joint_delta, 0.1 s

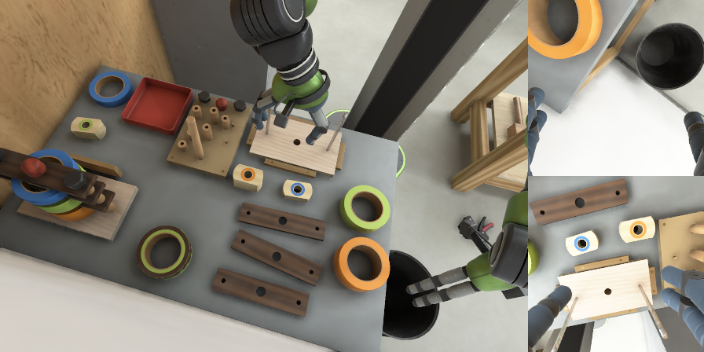R joints -13 24 79 38 -105 90, 583 -47 1043, 4 -5 -100, 38 -92 6, 85, tips 0 -51 146, 12 50 147, -12 50 147. L joints 13 22 67 -25 -108 -46, 569 369 947, 17 -1 -98, -84 51 -16, 126, tips 0 75 145, 12 -74 147, -12 -74 147. Torso joints 813. Base. Camera 869 125 1521, -34 -25 -91, -69 72 6

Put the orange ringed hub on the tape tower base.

R486487495521529532501t500500500i500501500m500501500 L500500499500500500500
